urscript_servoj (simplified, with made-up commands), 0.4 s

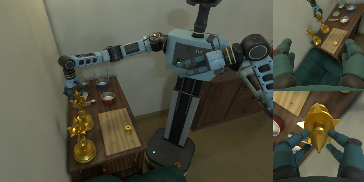R joints 58 53 -33 51 56 -99 -9, 523 -543 259, 0 0 -100, 100 -9 0, 38, tips 18 -27 131, 19 27 131, -19 27 131, -19 -27 131. L joints 66 40 -26 117 -79 82 -125, 425 48 571, 19 -83 -53, -91 6 -42, 112, tips 19 66 131, 19 -66 131, -19 -66 131, -19 66 131. Torso joints 812. Base. Camera 980 155 867, -69 -40 -60, -52 86 2
right: servoj([1.0089, 0.9238, -0.5818, 0.8921, 0.9841, -1.7354, -0.1600])
right: rq_move(168)
right: set_thumb([0.018, -0.027, 0.131])
right: set_index([0.019, 0.027, 0.131])
right: set_middle([-0.019, 0.027, 0.131])
right: set_ring([-0.019, -0.027, 0.131])
left: servoj([1.1482, 0.6909, -0.4614, 2.0428, -1.3857, 1.4352, -2.1855])
left: rq_move(0)
left: set_thumb([0.019, 0.066, 0.131])
left: set_index([0.019, -0.066, 0.131])
left: set_middle([-0.019, -0.066, 0.131])
left: set_ring([-0.019, 0.066, 0.131])
set_torso([0.812])
set_base([0.000, 0.000, 0.0000])

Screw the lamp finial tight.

right: servoj([1.1149, 0.8719, -0.6922, 0.7806, 0.9981, -1.7006, -1.2340])
set_base([0.000, 0.000, 0.0001])
